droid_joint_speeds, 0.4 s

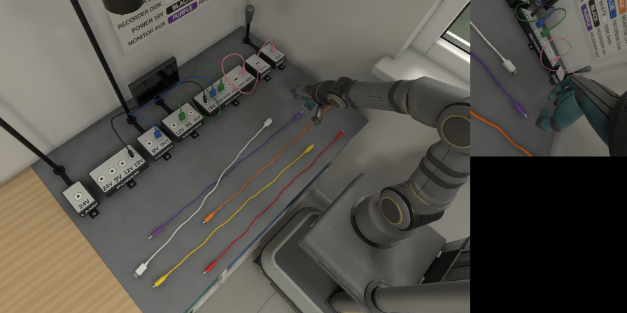R joints 26 6 8 130 -29 4 6, 453 -130 885, 1 -27 -96, 100 -1 1, 12, tips 14 22 90, 14 56 92, 5 36 62. Torso joints 492. Base. Camera 213 452 1655, 29 -34 -90, -69 -72 5

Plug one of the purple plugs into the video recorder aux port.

[-0.37, 0.08, -0.38, 0.02, -0.07, -0.10, 0.11, 0.85, 0.000, 0.000, 0.000, 0.000, 0.000, 0.000, 0.000, 0.000, 0.000, 0.000, 0.000, 0.000, 0.000]
